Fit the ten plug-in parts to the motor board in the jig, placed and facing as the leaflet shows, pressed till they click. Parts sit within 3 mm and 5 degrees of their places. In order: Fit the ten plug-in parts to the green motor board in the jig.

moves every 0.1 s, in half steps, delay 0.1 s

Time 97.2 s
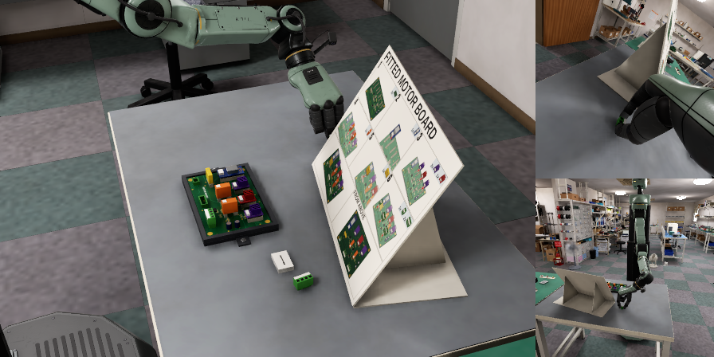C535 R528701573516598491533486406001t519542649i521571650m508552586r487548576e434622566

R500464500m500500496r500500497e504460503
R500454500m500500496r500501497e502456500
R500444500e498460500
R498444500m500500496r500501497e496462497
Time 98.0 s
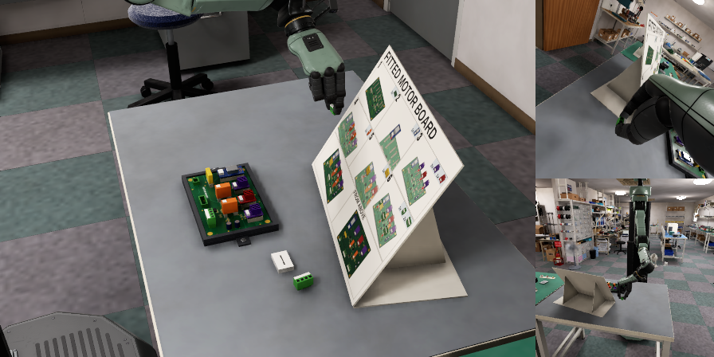C535 R528681574516598491533486406001t519542649i521571650m508553577r486550569e434605566

R498456500e502456500
R500458500e504454503
R500470500e507450505
R500486498e506470503
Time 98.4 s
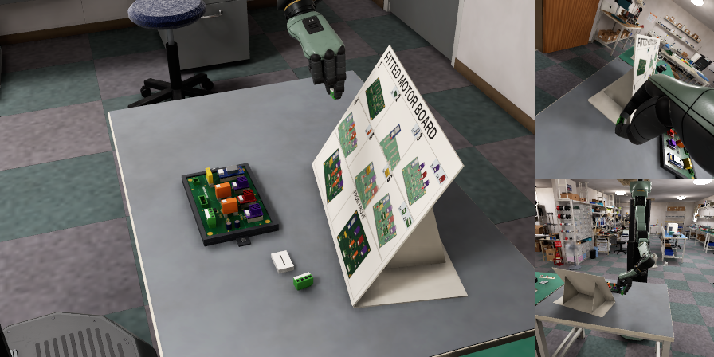C535 R528672574516598491532486406001t519542649i521571650m508554576r486551567e434595566

Re502494500
R500500500
hold
hold
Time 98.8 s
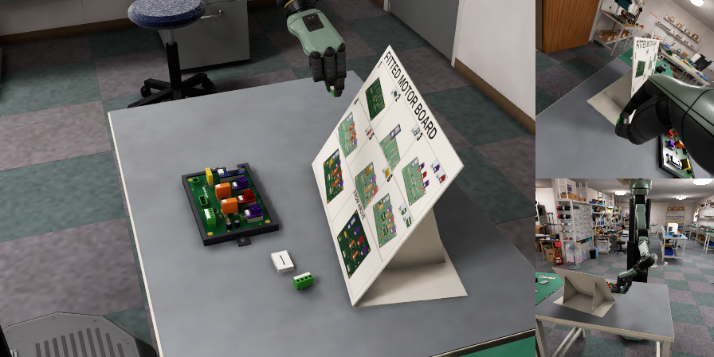C535 R528671573516598491533486406001t519542649i521571650m508554576r486551567e434591566

R489500494
R476502488500502500500
R459508479
R448508471500502500500
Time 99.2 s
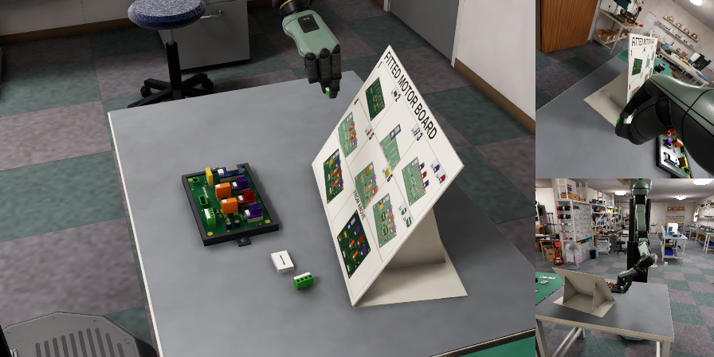C535 R525672572516598491532486406001t519542649i521571650m508554576r486551567e431595564

R439512465
R428512461500504500500
R418514457
R413516454500504502500
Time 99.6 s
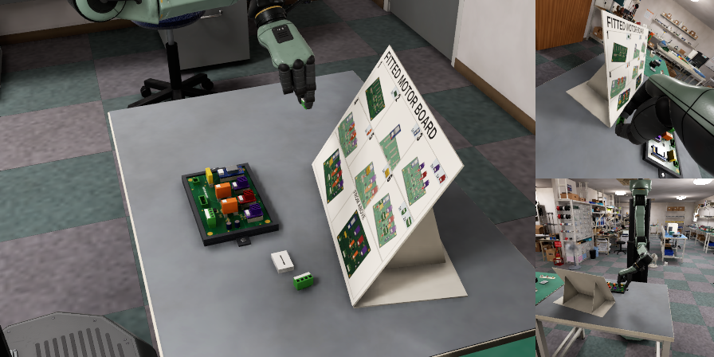C535 R510674564516598491530487406001t519542649i521571650m508554576r486551567e416609556

R411518452500504502500
R409516451500504500500
R409516451500506500500
R411516452
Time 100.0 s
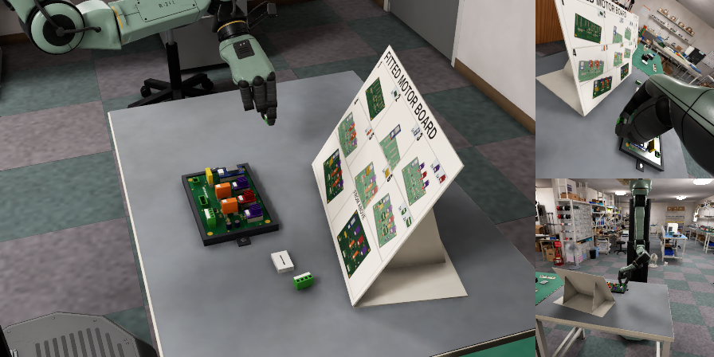C535 R491677554516598491527487405001t519542649i521571650m508554576r486551567e397619545

R411518452500504502500
R411516452500504502500
R413516452500504502500
R415520452500504500500
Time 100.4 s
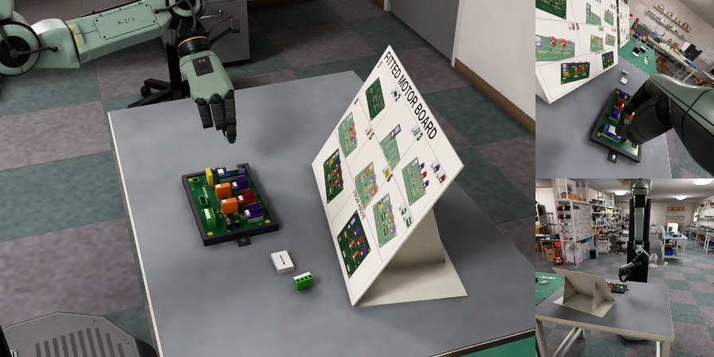C535 R471680543515598491525488404001t519542649i521571650m508554576r486551567e379624535

R422528458500504500500
R442542470
R467552482500502502500
R485548491
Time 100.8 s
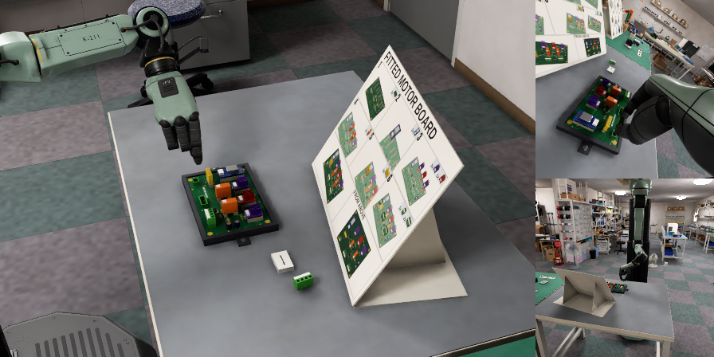C535 R456688535515598491523488403001t519542649i521572650m508554576r486551567e364625526

R496538497
R500520500
R500506500
hold
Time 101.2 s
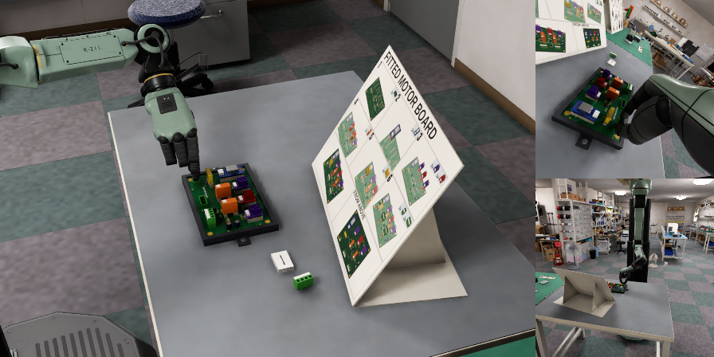C535 R455695535514599491522488403001t519542649i521572650m508554576r486551567e363625526

hold
R500500500502500500500
R500500498506500503500
R501500496509502504500t502509497m500501500r500501500
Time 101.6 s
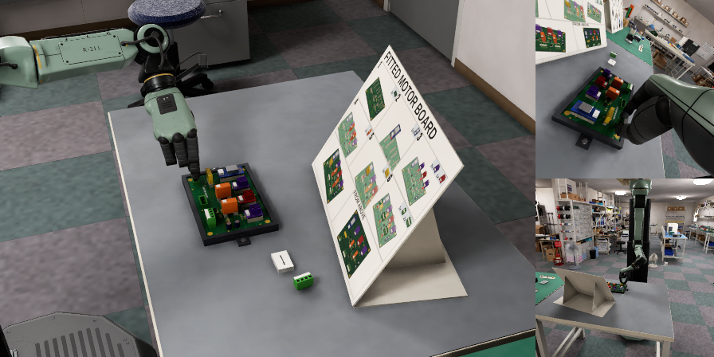C535 R455695535514599492522489403001t519542649i521572650m508554576r486551567e363625526

R500500498511502504500
R500502498
hold
hold
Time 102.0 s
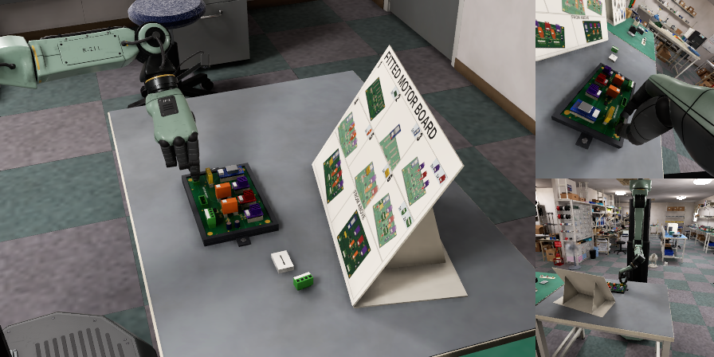C535 R455695534512599498522496402001t520542648i521571650m508554576r486552567e362625526

hold
R500500500500498500500
R500502500500496500500
R500504500
R500508500
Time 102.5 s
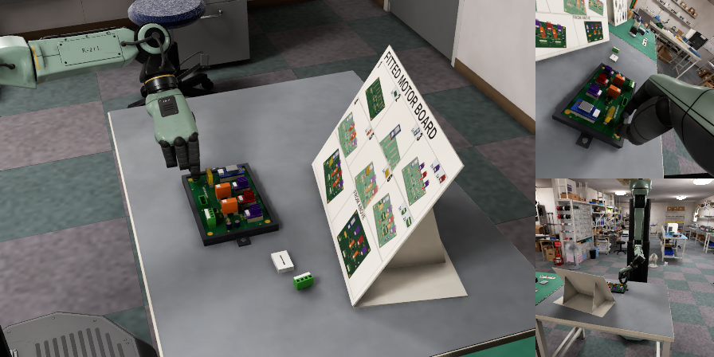C535 R455695535512599498523496403001t520542648i521571650m508554576r486552567e362625526

R500508502
R500506500
R500506500
hold
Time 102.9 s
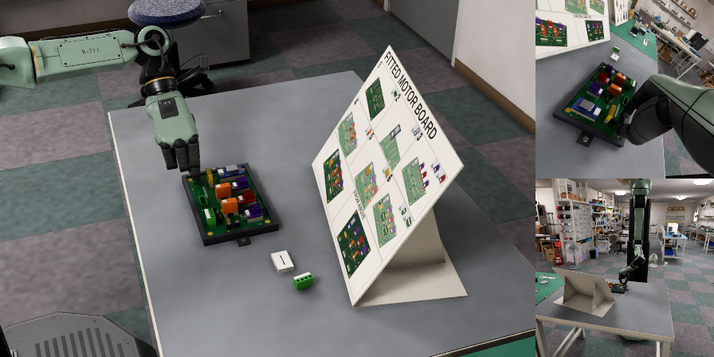C535 R455697535512599498523495403001t520542648i521571650m508554576r486552567e362625526

hold
R500508500t501511497i502488496
R498512500t502517495i503481494m500499501r500500501
R498518500t503521493i504478492
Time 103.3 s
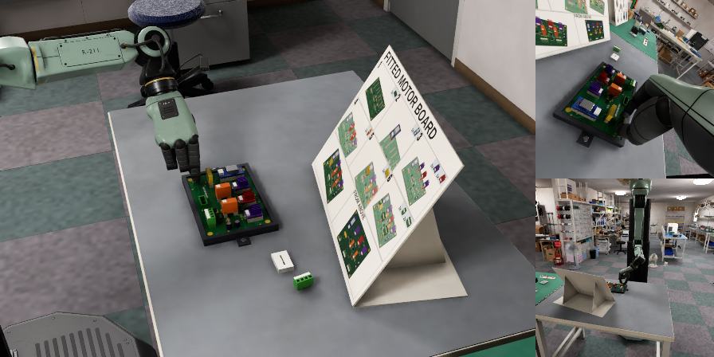C535 R455697535512599498523495403001t520543648i521571650m508554576r486552567e362625526

R496522499
R496522499m500501500
R496518499r500500499
R498512500
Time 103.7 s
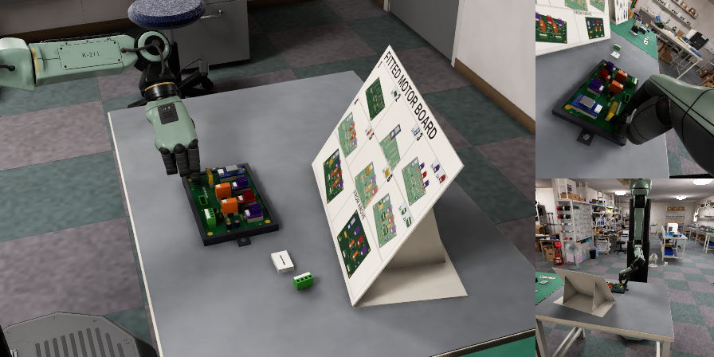C535 R455699535512599498523495403000t520544648i522570650m508554576r486552568e363625526

R500508500t502521492
R500506500
hold
hold
